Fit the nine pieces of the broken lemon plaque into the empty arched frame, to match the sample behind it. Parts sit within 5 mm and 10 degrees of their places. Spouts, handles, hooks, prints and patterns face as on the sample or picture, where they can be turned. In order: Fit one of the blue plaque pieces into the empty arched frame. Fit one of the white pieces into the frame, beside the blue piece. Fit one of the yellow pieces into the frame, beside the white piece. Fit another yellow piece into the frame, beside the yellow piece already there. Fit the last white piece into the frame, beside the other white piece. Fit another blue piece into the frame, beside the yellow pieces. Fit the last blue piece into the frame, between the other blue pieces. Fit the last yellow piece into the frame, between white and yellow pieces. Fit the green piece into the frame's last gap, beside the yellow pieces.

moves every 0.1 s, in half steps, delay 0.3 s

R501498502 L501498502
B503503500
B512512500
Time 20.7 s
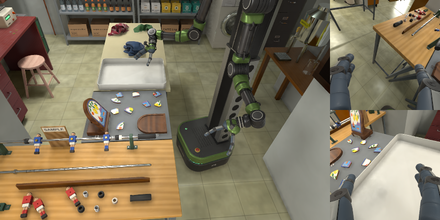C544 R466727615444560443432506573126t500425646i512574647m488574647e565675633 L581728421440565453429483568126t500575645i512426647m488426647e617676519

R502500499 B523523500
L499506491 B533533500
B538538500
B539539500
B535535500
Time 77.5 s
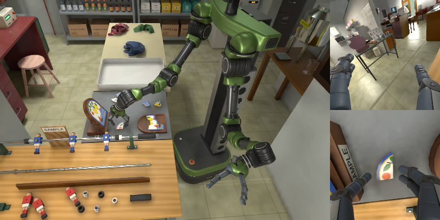C544 R440762480500600500600500502059t500461646i512537646m488538647e516713544 L571706345444518419430542558126t500575645i512426647m488426647e607737451

R501524504t500502500i500499500m500498500
R500520503t500505499i500496500m500496499
R501512502t500502499i500499500m500498499
Rt500505499i500496499m500496499
Rt500499500i500501500m500500501
Ri500501501m500501501
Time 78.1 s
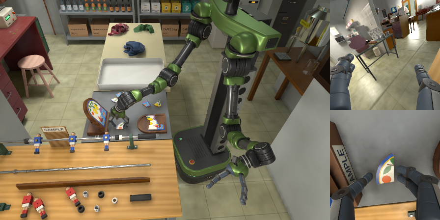C544 R440766480500600500600500502048t500467645i512532646m488532646e516713544 L571706345444518419430542558126t500575645i512426647m488426647e607737451

Rt500498501i500501501
hold
Rt500504501i500494500m500494500
Rt500505500
Rt500505500i500494500m500494500
Rt500502499i500498499m500498499
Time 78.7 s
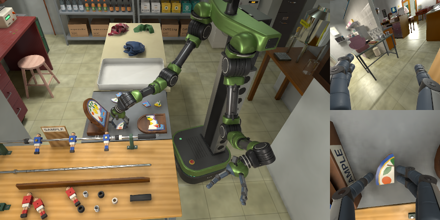C544 R440766480500600500600500502046t500468646i512531647m488531647e516713544 L571706345444518419430542558126t500575645i512426647m488426647e607737451

Rt500505499i500496499m500497499
Rt500508498i500495499m500495499
hold
Ri500494499m500495499
R502488503
R507474503498502501500
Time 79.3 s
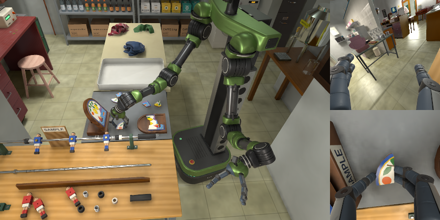C544 R440766480500600500600500502037t500473645i512527647m488526647e516713544 L571706345444518419430542558126t500575645i512426647m488426647e607737451

R512462503493514507500
R522460504482534516500
R528466504472554523500
R530472503463566524500
R528478504459572522500
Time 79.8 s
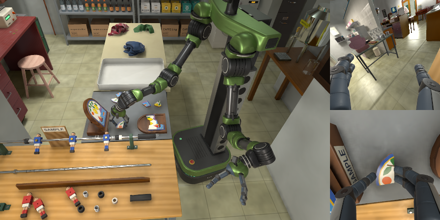C544 R441762480497600497600503495036t500473645i512527647m488526647e519716545 L571706345444518419430542558126t500575645i512426647m488426647e607737451

R528484504457572519500
R527488503455572513500
R525490504451572508500
R525490504448572503500
R528492504446570500500
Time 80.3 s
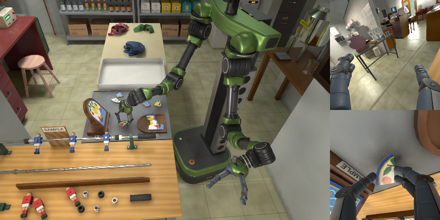C544 R446757480475594476584508447036t500473645i512527647m488526647e528725550 L571706345444518419430542558126t500575645i512426647m488426647e606737451

R527492503445568495500
R527494503444566491500
R527494503442566485500
R527496503442564481500
R525496504441562476500
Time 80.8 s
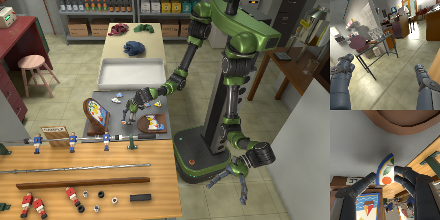C544 R451756480459581458548480415036t500473645i512527647m488526647e533730555 L571706345444518419430542558126t500575645i512426647m488426647e606737451

R525496504441560473500
R525496504441558469500
R527496503443558465500
R526496501442556461500
R526496501444554457500
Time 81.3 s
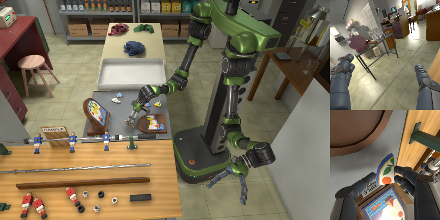C544 R456755480450568447503440420036t500473645i512526647m488526647e536734559 L571706345444518419430542558126t500575645i512426647m488426647e606737451

R527498503447554454500
R527496503449554450500
R527498503452554448500
R526498501453554445500
R526498501456554443500
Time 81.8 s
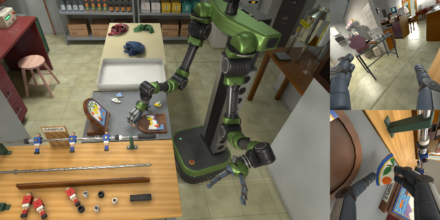C544 R462754480447562442455422456036t500473645i512526647m488526647e537736565 L571706345444518419430542558126t500575645i512426647m488426647e606737451

R524498500461554442500
R524498502464554440500
R523498501468556439500
R523498501473556438500
R524498500475558439500
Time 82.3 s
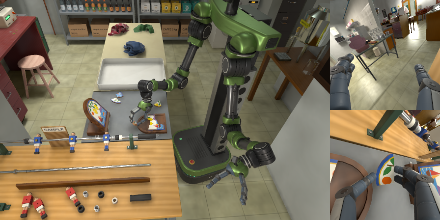C544 R467754479450566443419442504036t500473645i512526647m488526647e537738569 L571706345444518419430542558126t500575645i512426647m488426647e606737451

R524498500481560440500
R523498501484562440500
R522498499489564441500
R520500500492566441500
R519500499496566444500
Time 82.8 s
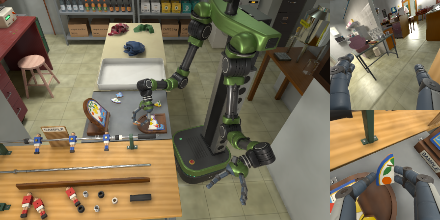C544 R471754479459577451413484547036t500473645i512526647m488526647e538738570 L571706345444518419430542558126t500575645i512426647m488426647e606737451

R519500499500566446500
R520500498504568450500
R520502498508570453500
R519502499513570456500
R516502498518572457500
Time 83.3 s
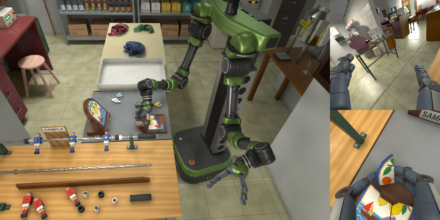C544 R475755479473590466445514582036t500473645i512526647m488526647e538738569 L571706345444518419430542558126t500575645i512426647m488426647e606737451

R516504498521572460500
R515508497526570464500
R515510497525562470500
R512512499521546478500
R507510500513530488500
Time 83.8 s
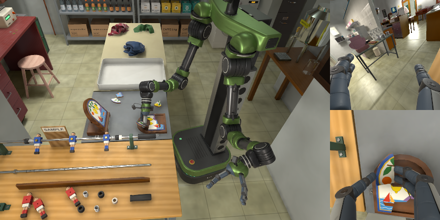C544 R479757479490599488497511599036t500473645i512526647m488526647e537735563 L571706345444518419430542558126t500575645i512426647m488426647e606737451

R504506502508514494500
hold
hold
hold
R502502503500500503500
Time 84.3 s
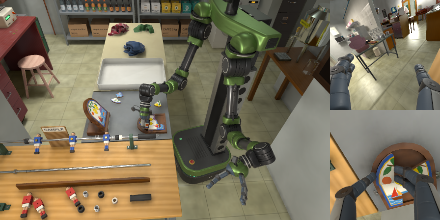C544 R480759478499600500519500598036t500473645i512526647m488526647e535733559 L571706345444518419430542558126t500575645i512426647m488426647e606737451

R502506503501502504500
R504510505
R502510503
R502508503501500502500
R501508502
R502504499
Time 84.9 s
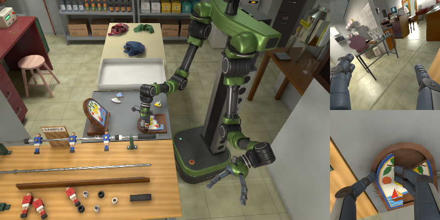C544 R481760479498600501520500598036t500473645i512526647m488526647e536734559 L571706345444518419430542558126t500575645i512426647m488426647e606737451

R501502494
hold
hold
hold
hold
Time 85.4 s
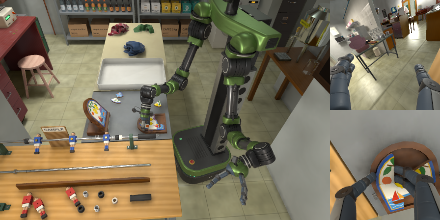C544 R481762478497600501520499598036t500473645i512526647m488526647e536733559 L571706345444518419430542558126t500575645i512426647m488426647e606737451

Rt500503499i500497499m500497499
Rt500499500i500499500m500499500
Rt500499500i500502500m500502500
Rt500498500i500503500m500503500
Rt500497500i500504500m500505500
Rt500495500i500505500m500506500
Rm500504500
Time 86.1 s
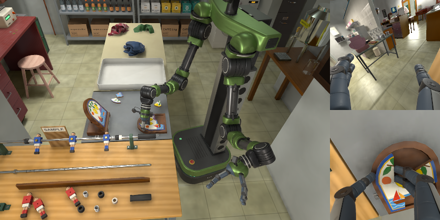C544 R481762478497600501520499598039t500471645i512528647m488527647e536733559 L571706345444518419430542558126t500575645i512426647m488426647e606737451

hold
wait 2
R501490504
R501476509
R501460532501504504500
R501452566507512513500
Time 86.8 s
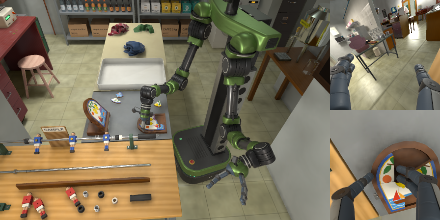C544 R481762478497600501520499598049t500466645i512533647m488533647e536733559 L571706345444518419430542558126t500575645i512426647m488426647e606737451

R501456600511522522500
R502468622516528528500
R502482632519532530500
R502494636523534532500
R501504638525536531500
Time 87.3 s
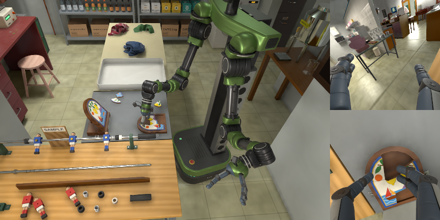C544 R480754488490599505527498596049t500466645i512533647m488533647e540737565 L571706345444518419430542558126t500575645i512426647m488426647e606737451

R501512638528536532500
R499522634529536531500
R499532629531534529500
R500538609529530526500
R501538580521522519500
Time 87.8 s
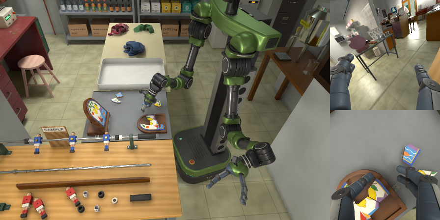C544 R480754516472593525551492586049t500466645i512533647m488533647e552743579 L571706345444518419430542558126t500575645i512426647m488426647e606737451

R501530549514514512500
R500518524
hold
hold
hold
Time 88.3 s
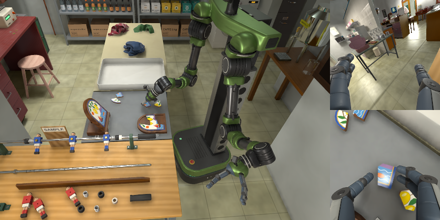C544 R479761535465583544566488574049t500466645i512533647m488533647e558745587 L571706345444518419430542558126t500575645i512426647m488426647e606737451

R501510502
R500520503
R500524503
R500522503
hold
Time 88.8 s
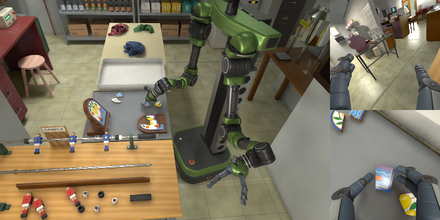C544 R479763535465582545567488574049t500466645i512533647m488533647e559746588 L571706345444518419430542558126t500575645i512426647m488426647e606737451

hold
hold
Rt500504500i500496500m500496500
Ri500495500m500495500
Rt500505500i500495500m500495500
Rt500504500i500495500m500495500
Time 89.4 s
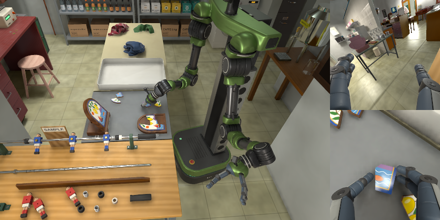C544 R479765536465582545567488574049t500466645i512533647m488533647e559746588 L571706345444518419430542558126t500575645i512426647m488426647e606737451

Rt500501500i500498500m500499500
Rt500503499i500497499m500497499
hold
Rt500504499m500496499
R501498502i500498500
R503484500
R507468493500496500500i500499500
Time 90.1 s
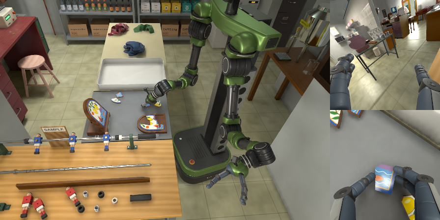C544 R479765536465582545567488574038t500471645i512525646m488528646e559746589 L571706345444518419430542558126t500575645i512426647m488426647e606737451

R522454472500478500500t500503500
R540450449500456500500t500502500i500501500
R552456432500438500500
R559468425498428501500
R558480423498422501500t500503500
R558488423500420500500
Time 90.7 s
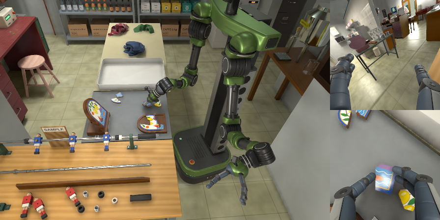C544 R483759530459582540555487583037t500471645i512524646m488528646e560746588 L571706345444518419430542558126t500575645i512426647m488426647e606737451

R556494425499420498500i500499500
R556498427499420498500t500504499m500495499
R553502430497420500500
R547506436497424500500i500499500
R536514451497440500500
